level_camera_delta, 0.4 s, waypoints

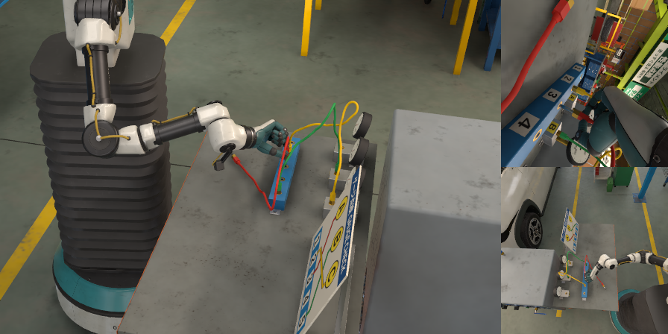R 145 1123 1566, 91 39 -13, 11 7 99, 3, tips 19 34 105, 19 59 107, 6 45 63, -10 43 56, -22 42 51. Base. Camera 1214, 2 60 80, 100 -3 0

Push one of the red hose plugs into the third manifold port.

R500510500501500509497t500506497i501493497m500499501r500500500l501498501 B500500500
